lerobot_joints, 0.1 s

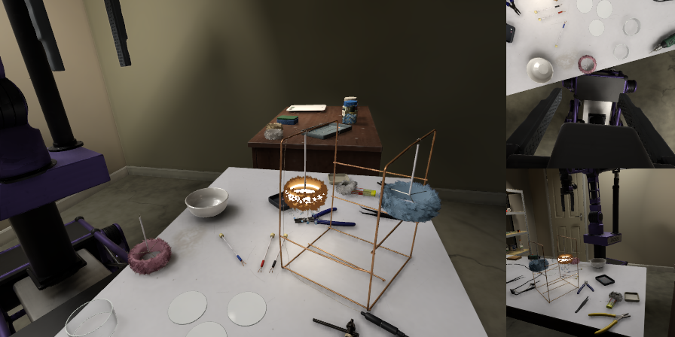R joints -8 0 3 104 0 75 12, 403 79 378, 2 0 -100, -1 -100 0, 80. Torso joints 80. Camera 835 -99 365, -60 71 -38, 78 62 -7
{"j1.pos": -8.3, "j2.pos": 0.2, "j3.pos": 3.5, "j4.pos": 103.7, "j5.pos": -0.3, "j6.pos": 74.9, "j7.pos": 12.2, "grip.pos": 100, "t1.pos": 79.8}

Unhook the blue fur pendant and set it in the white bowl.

{"j1.pos": -10.1, "j2.pos": 3.1, "j3.pos": 5.1, "j4.pos": 101.6, "j5.pos": -1.8, "j6.pos": 70.2, "j7.pos": 17.1, "grip.pos": 100, "t1.pos": 79.8}
